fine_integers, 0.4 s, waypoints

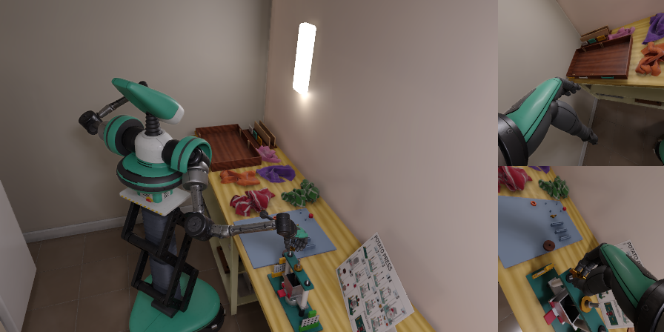R 9 -692 1067, 0 0 -100, 98 -18 0, 10, tips 16 32 124, 21 59 126, 3 55 126, -13 51 121, -28 53 109. L 394 314 1250, 0 0 -100, -100 0 0, 96, tips 15 12 123, 21 -106 124, 4 -106 125, -13 -107 122, -28 -104 102. Base. Camera -960 -1010 2044, 75 41 -52, 50 -86 4
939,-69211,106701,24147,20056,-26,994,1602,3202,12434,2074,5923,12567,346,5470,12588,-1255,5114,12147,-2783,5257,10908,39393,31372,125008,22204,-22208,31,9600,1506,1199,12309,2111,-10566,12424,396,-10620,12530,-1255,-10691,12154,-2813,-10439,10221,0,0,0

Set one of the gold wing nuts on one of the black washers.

920,-69237,106455,24088,20119,-43,0,1673,3955,12239,2032,5306,12380,375,5207,12480,-1256,5201,12149,-2775,5253,10909,39412,31420,125039,22213,-22212,-1,9600,1504,1199,12309,2111,-10566,12424,396,-10620,12530,-1256,-10691,12154,-2814,-10439,10221,-16,-46,-1
